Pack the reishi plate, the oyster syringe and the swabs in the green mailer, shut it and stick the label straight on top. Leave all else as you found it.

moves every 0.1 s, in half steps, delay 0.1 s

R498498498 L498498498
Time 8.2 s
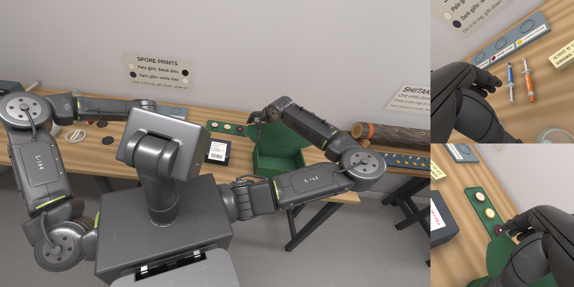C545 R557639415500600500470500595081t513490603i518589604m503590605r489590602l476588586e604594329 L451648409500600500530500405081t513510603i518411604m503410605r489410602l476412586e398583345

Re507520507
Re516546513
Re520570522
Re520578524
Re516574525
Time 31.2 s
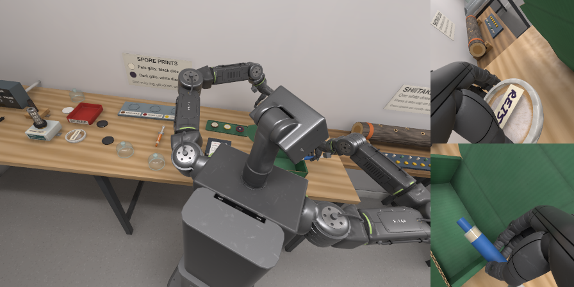C545 R626658397499600501466499594013t514525604i518551605m503549605r490547602l477547592e663620308 L576636458505600501400505502081t513512602i518410604m503411606r490415602l476417588e487599427

R593492478 L380428420500516502500
R566492485500504498500e498496475 L384448400500518502500e387496461
R536494492 L393472383498520502500e390508458
R515496497 L405494371498522502500e398518455
L429522361498524502500e417528463
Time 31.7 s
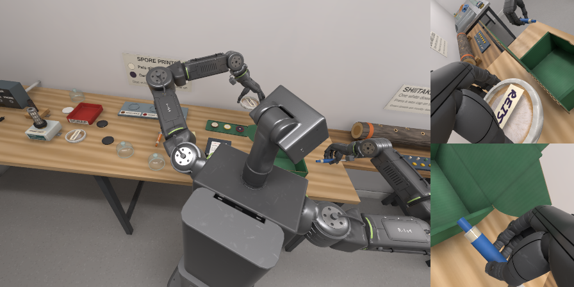C545 R643657394499600500470499595013t514525604i518551605m503549605r490547602l477547592e663621299 L553623441505600501401505512081t513512602i518410604m503411606r490415602l476417588e461597419

L460548361498524502500e442528473
L505576379498520502500t498495501m501506500r500502500e482520497
R500500498 L544598400498514502500e523508518
L578610427498510502500e560498539
L595614446498506500500e589494548
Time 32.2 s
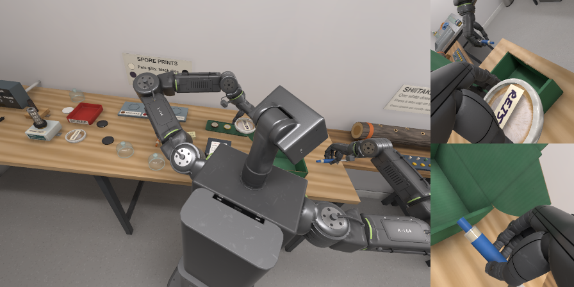C545 R643657393500600500470500595013t514525604i518551605m503549605r490547602l477547592e663621299 L549637413504600500404503527081t512512602i518410604m504412605r490415602l476417588e451601415

L597608458r500503501e603494549
Rt498510497i500496499m500497498r500497499 L588596465498504498500e602498543
L568576472
L548554480
L526530488
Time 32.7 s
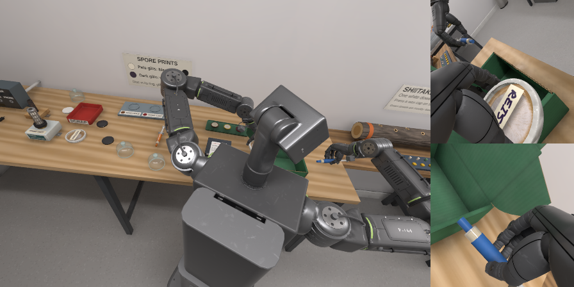C545 R644657393500600500470500595013t513525604i518551605m503549605r489546602l477547592e663621299 L566656406503600499405503530081t512513602i518410604m504412605r489415603l476417588e471600424

L511514494
hold
hold
hold
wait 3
L498500500
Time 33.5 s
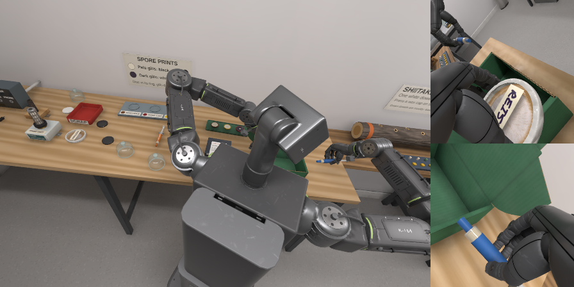C545 R644657393500600500470500595013t513525604i518551605m503549605r489546602l477547592e663621299 L570661404504600499405504530081t512513602i518410604m504412605r489415603l476417588e475600425

hold
Lt499494501m500506501r501502500
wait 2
B499497502
B496489509
B493478519
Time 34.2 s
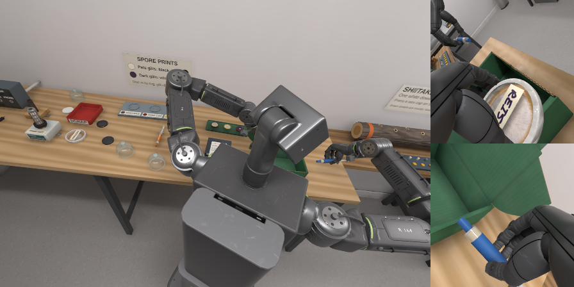C545 R643657394500600500469500595013t513525604i518551605m503549605r489546602l477547592e663621299 L570661404504600499405504530081t513512602i518410604m503412605r490415602l476417588e476600425

B489466530
B486456538
B484448545
B483442550
B482439554
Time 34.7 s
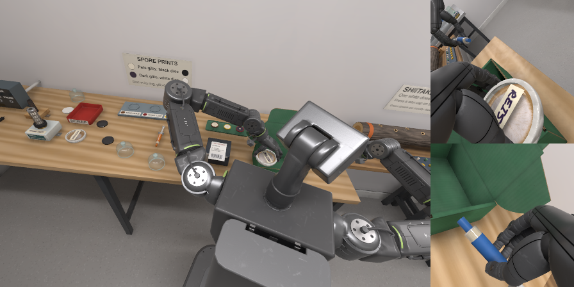C545 R649657392500600500457500590013t513525604i518551605m503549605r489546602l477547592e678621300 L575661393504600499402504517081t513512602i518410604m503412605r490415602l476417588e478600404

B481438555
B482438554
B483441551
Rr501496498 B484448546
B486456539
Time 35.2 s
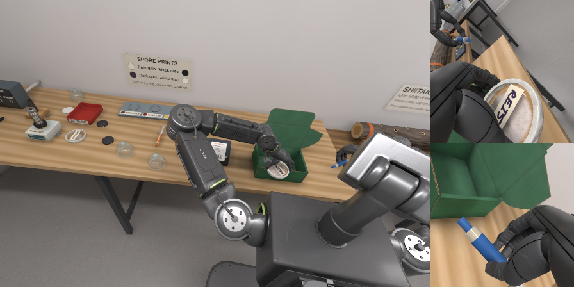C545 R657657391500600500440500580013t513525604i518551605m503549605r489546602l477547592e704621307 L584661377504600500400504497081t513512602i518410604m503412605r490415602l476417588e487600369

B489465531
Rt497509497i499495499r500498499 B492476522
B496488511
hold
hold
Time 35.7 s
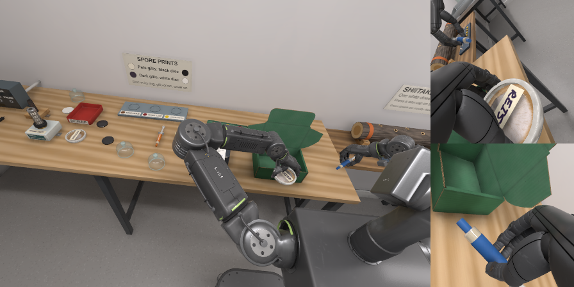C545 R661657391500600500434500575013t513525604i517551605m503549605r489546602l477547592e716621313 L589661372504600501401504489081t513512602i518410604m503412605r490415602l476417588e493601352

hold
hold
hold
hold
hold
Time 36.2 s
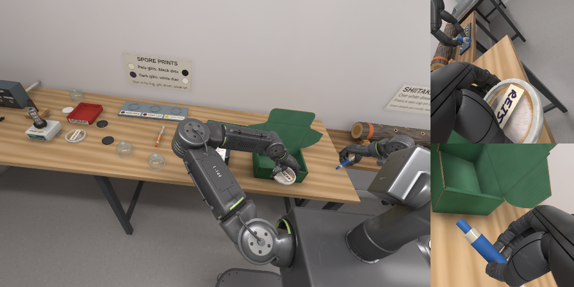C545 R660657392500600500434500575013t513525604i517551605m503549605r489546602l477547592e716621313 L589661372504600501401504489081t513512602i518410604m503412605r490415602l476417588e494600353

hold
L499498518500496500500
L500498543500494500500
L504498580500488500500
L503498606500484500500e528516525
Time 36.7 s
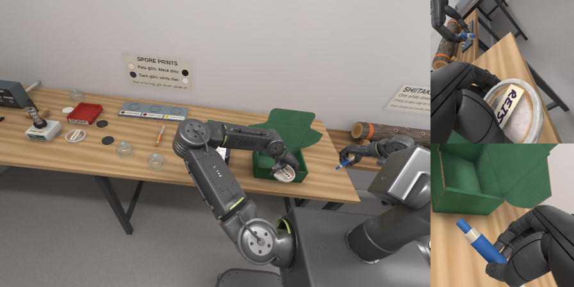C545 R660657391500600500434500575013t513525604i517551605m503549605r489546602l477547592e716621313 L589661376504600500401504486081t513512602i518410604m503412605r490415602l476417588e494601353

L505498621500482500500e534516528
Rt499510498i500496499m500498500 L503498618502482498500e539516529
L503498598502484498500e534514524
L501496571502488498500
L501496539
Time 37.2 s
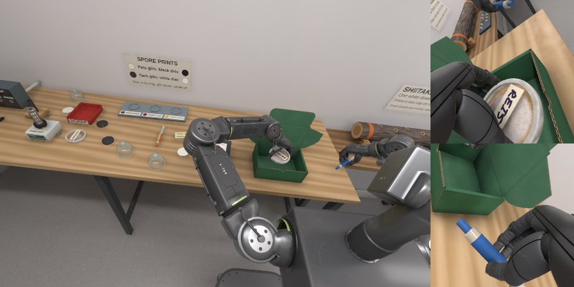C545 R660657392500600500434500575013t513525605i517551606m503549605r489546602l477547592e716621313 L590661400504600500403504474081t513512602i518410604m503412605r490415602l476417588e501604359

L499498516
hold
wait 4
L496498497
hold
Rm501497498
